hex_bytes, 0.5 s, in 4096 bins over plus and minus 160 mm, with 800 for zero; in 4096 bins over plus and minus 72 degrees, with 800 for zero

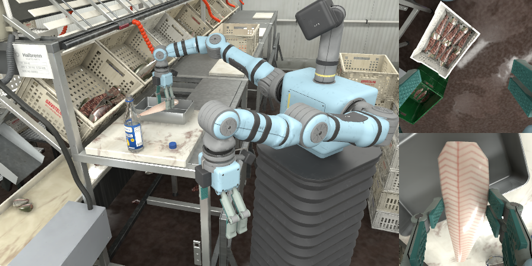R -179 580 1369, -1 100 0, 73 1 -68, 64. L 27 494 535, 0 100 0, 49 0 -87, 120. Camera 708, -1 48 88, 100 3 0

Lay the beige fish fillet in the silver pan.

95A72080C7F5806BC47DA800800800800800800000
